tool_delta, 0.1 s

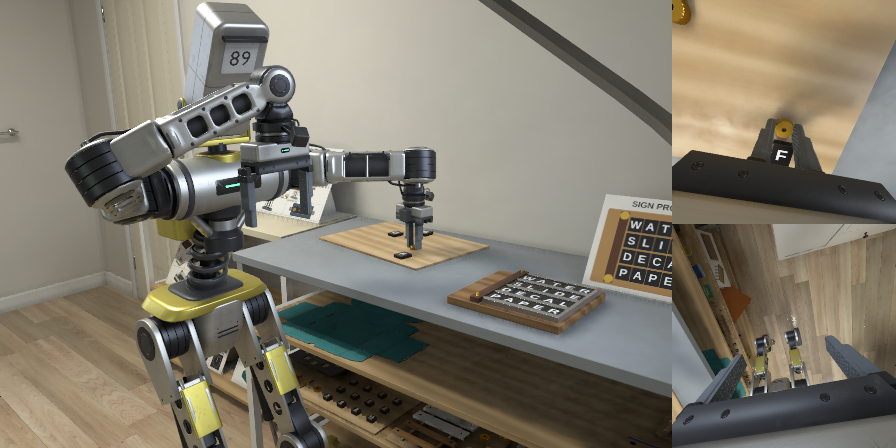R -103 212 947, 0 100 0, -70 0 -72, 110. L 217 483 1660, 0 100 0, 58 0 -81, 24. Base. Camera 519, -1 24 97, 100 4 0

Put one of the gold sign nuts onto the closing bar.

R500500500 L500503464500500498492 B500500500
